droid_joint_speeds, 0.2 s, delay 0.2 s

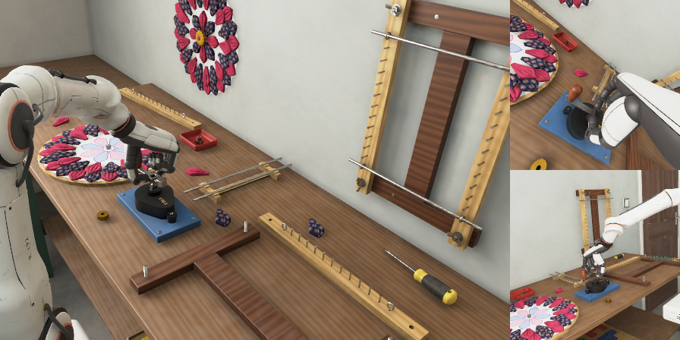R joints -49 0 113 -52 54 55, 476 356 892, 0 0 -100, 100 2 0, 10, tips 24 44 154, 25 87 156, 9 64 90, -15 60 80, -31 60 72. Torso joints 335. Base. Camera 7 -564 1524, 57 65 -50, 77 -64 5

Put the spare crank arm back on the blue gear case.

[0.00, -0.01, 0.08, -0.04, -0.13, 0.16, 1.00, 0.000, 0.000, 0.000, 0.000, 0.000, 0.000, 0.000, 0.000, 0.000, 0.000, 0.000, 0.000, 0.000, 0.000, 0.000, 0.000, 0.000, 0.000, 0.00]
